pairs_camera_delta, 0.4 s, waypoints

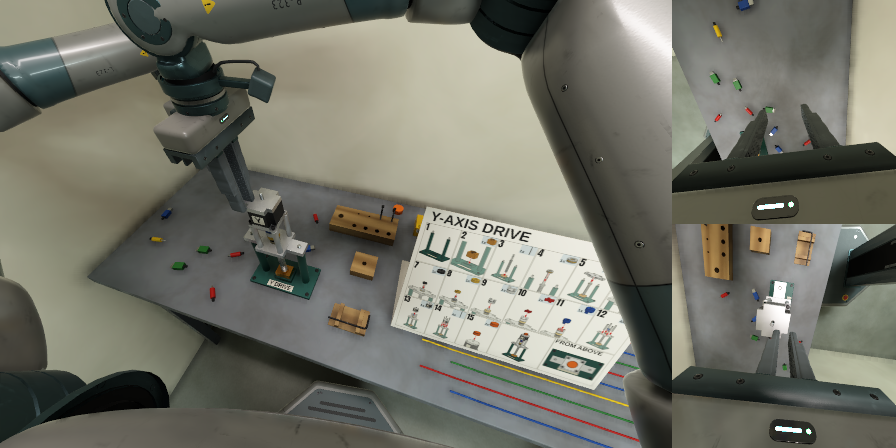R -165 -43 438, 0 64 77, -30 73 -61, 16. L -299 -168 648, 0 64 76, 31 -73 61, 60. Base. Head 9 50. Camera 1398, 0 -64 -77

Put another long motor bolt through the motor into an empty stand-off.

R: position x=+11 y=-27 z=-21 rotation rx=-0.1 ry=+0.0 rz=+0.0 | L: position x=+0 y=+0 z=+0 | base forward=+0 left=+0 turn_left=+0.0 | head pan=+0.0 tilt=-0.1
